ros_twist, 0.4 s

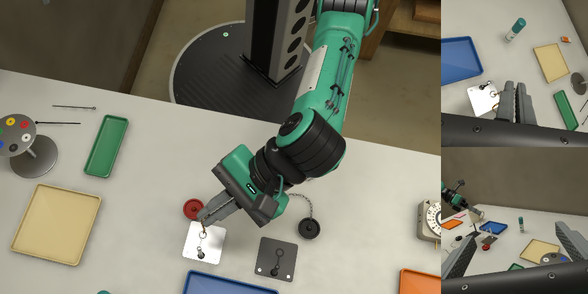R 575 -11 1090, 36 93 -7, 93 -36 5, 110. L 549 454 972, 70 -25 -67, 2 -93 37, 4. Camera 654 618 1652, -27 -32 -91, -74 67 -2

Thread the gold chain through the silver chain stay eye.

right_twist: {linear: {x: 0.000, y: 0.000, z: 0.000}, angular: {x: 0.00, y: 0.00, z: 0.00}}
right_gripper: {position: 0.110}
left_twist: {linear: {x: 0.002, y: -0.001, z: -0.028}, angular: {x: 0.00, y: 0.00, z: 0.01}}
left_gripper: {position: 0.006}
